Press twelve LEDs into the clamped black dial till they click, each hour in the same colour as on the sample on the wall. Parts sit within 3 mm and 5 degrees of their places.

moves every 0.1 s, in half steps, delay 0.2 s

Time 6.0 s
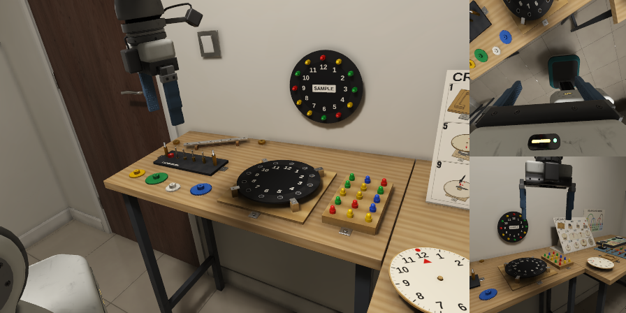C526 R462547392501600500552500415110e426452314

hold
B503500499
B511500496
B523500491
B533499484
B541499478
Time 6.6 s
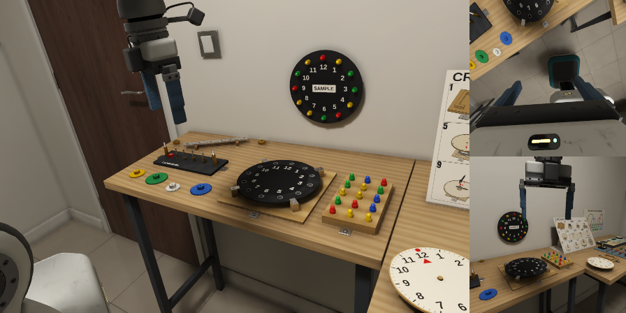C526 R464546393501600500552500415110e427452315

B545499475
R500500500 B547499474
B546498473
B541498475
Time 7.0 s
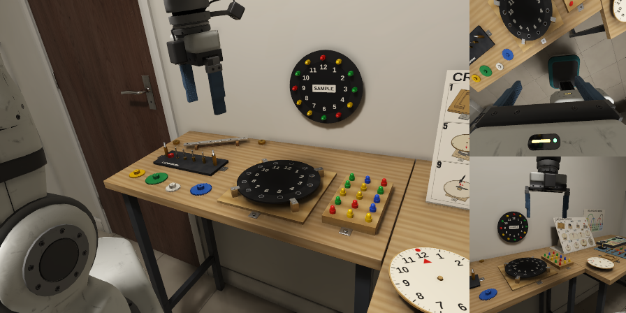C526 R485547401501600500548500412110e446452324

B533498479
B522498486
B511497494
hold
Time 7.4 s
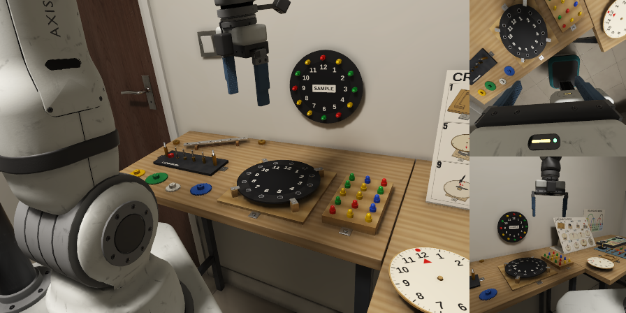C526 R502547405500600500544500410110e459452331

hold
hold
hold
R518510503500494500460 B500500500
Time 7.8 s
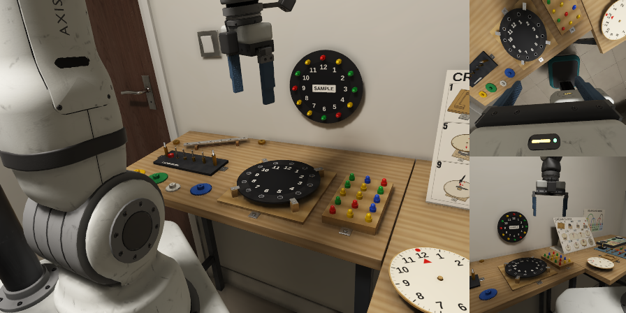C526 R503546405501600500543500410110e459452331

R536520507500488500460
R560532513500480500460
R573538518500476500460
R583544519500472500460
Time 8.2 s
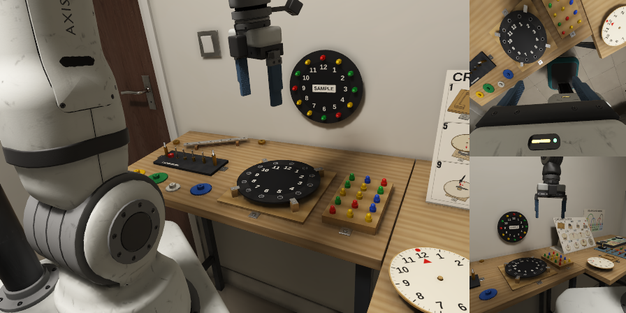C526 R508549406500600500548500412095e461452334

R589550521500470500460
R593552521500468500460
R593554521501468498460
R586562518501468498465
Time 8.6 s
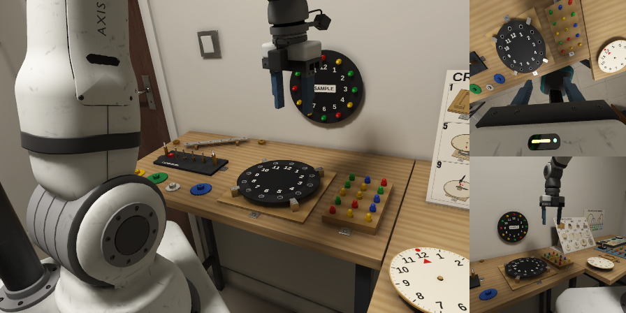C526 R527560411500600499567500426054e475456348

R575574517501468498500
R560588513501468498500
R545596511501468498500
R530596506500470500500
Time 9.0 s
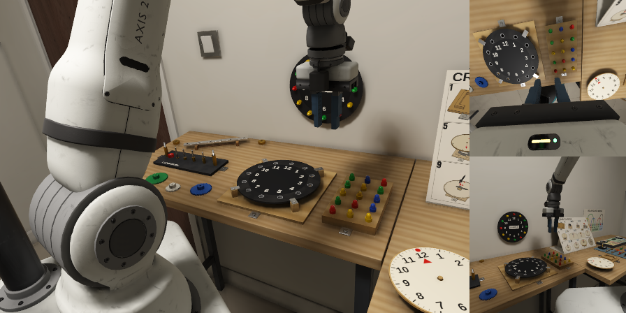C526 R543575414500600500582500443019e489464359

R517590505500472500500
R508578501501476498500
R504564500501480498500
R503546499500486500500
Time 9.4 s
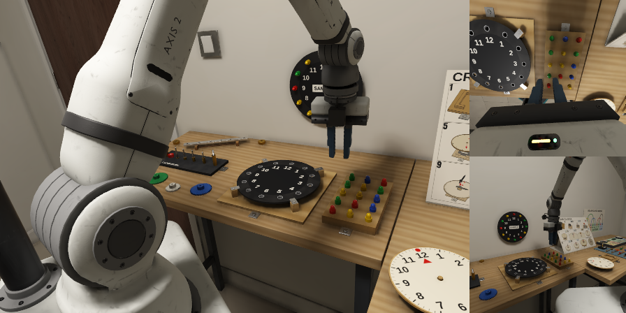C526 R548594415500600499592500461019e498472367

R500534500500492500500
R500518500500496500500
R498508499
R500502500500498500500
